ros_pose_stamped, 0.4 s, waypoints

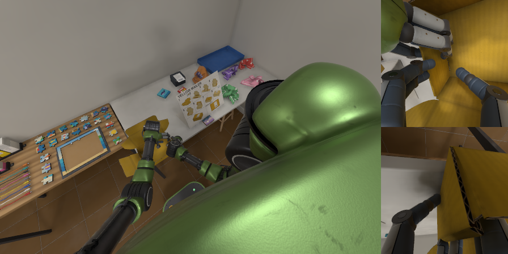R 483 -152 24, 49 16 -86, -24 97 4, 5, tips 0 -12 145, 12 13 145, -12 7 143. L 507 -121 73, -6 -44 -90, 28 86 -43, 38, tips 0 27 145, 12 -23 145, -12 -32 146. Base. Camera 84 -40 925, 41 -30 -86, -59 -80 0
right_pose: {position: {x: 0.4829, y: -0.1517, z: 0.0238}, orientation: {x: -0.109, y: 0.958, z: 0.052, w: 0.260}}
right_gripper: {position: 0.0051}
right_thumb: {thumb_x: 0.0000, thumb_y: -0.0123, thumb_z: 0.1450}
right_index: {index_x: 0.0115, index_y: 0.0129, index_z: 0.1452}
right_middle: {middle_x: -0.0115, middle_y: 0.0069, middle_z: 0.1432}
left_pose: {position: {x: 0.5073, y: -0.1210, z: 0.0727}, orientation: {x: 0.144, y: 0.964, z: -0.225, w: 0.003}}
left_gripper: {position: 0.0376}
left_thumb: {thumb_x: 0.0000, thumb_y: 0.0274, thumb_z: 0.1452}
left_index: {index_x: 0.0115, index_y: -0.0227, index_z: 0.1453}
left_middle: {middle_x: -0.0115, middle_y: -0.0318, middle_z: 0.1462}
base: {forward: 0.0000, left: 0.0000, turn_left: 0.000}

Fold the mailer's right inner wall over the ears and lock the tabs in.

right_pose: {position: {x: 0.4834, y: -0.1514, z: 0.0226}, orientation: {x: -0.109, y: 0.957, z: 0.051, w: 0.264}}
right_gripper: {position: 0.0000}
right_thumb: {thumb_x: 0.0000, thumb_y: 0.0063, thumb_z: 0.1362}
right_index: {index_x: 0.0115, index_y: 0.0113, index_z: 0.1461}
right_middle: {middle_x: -0.0115, middle_y: -0.0143, middle_z: 0.1294}
left_pose: {position: {x: 0.5066, y: -0.1191, z: 0.0790}, orientation: {x: 0.141, y: 0.966, z: -0.217, w: -0.002}}
left_gripper: {position: 0.0354}
left_thumb: {thumb_x: 0.0000, thumb_y: 0.0275, thumb_z: 0.1452}
left_index: {index_x: 0.0115, index_y: -0.0324, index_z: 0.1479}
left_middle: {middle_x: -0.0115, middle_y: -0.0173, middle_z: 0.1463}
base: {forward: 0.0001, left: 0.0000, turn_left: 0.000}
